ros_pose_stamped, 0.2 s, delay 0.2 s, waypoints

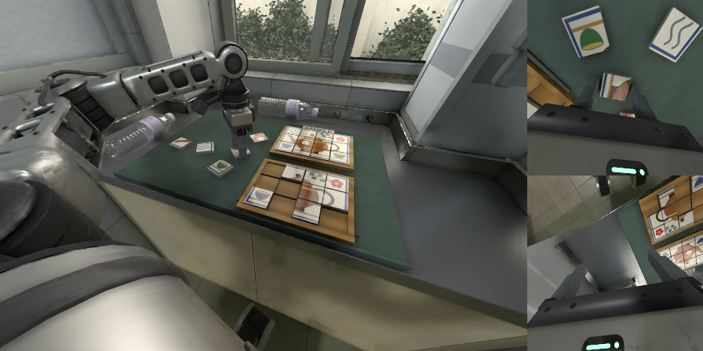R 399 -99 261, 0 0 -100, 0 100 0, 110. L 417 341 25, 0 0 -100, 55 84 0, 56. Base. Head 34 42. Camera 109 47 300, 61 42 -67, 56 -83 0
right_pose: {position: {x: 0.3990, y: -0.0993, z: 0.2608}, orientation: {x: 0.000, y: -1.000, z: 0.000, w: 0.001}}
right_gripper: {position: 0.1100}
left_pose: {position: {x: 0.4170, y: 0.3406, z: 0.0255}, orientation: {x: -0.285, y: -0.958, z: 0.000, w: 0.002}}
left_gripper: {position: 0.0562}
base: {forward: 0.0000, left: 0.0000, turn_left: 0.000}
head: {pan: 0.600, tilt: 0.734}

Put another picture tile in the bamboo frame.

right_pose: {position: {x: 0.3986, y: -0.0990, z: 0.2612}, orientation: {x: 0.000, y: -1.000, z: 0.000, w: 0.001}}
left_pose: {position: {x: 0.4170, y: 0.3404, z: 0.0258}, orientation: {x: -0.287, y: -0.958, z: -0.001, w: 0.000}}
left_gripper: {position: 0.0421}
base: {forward: -0.0004, left: -0.0001, turn_left: 0.000}
head: {pan: 0.598, tilt: 0.733}
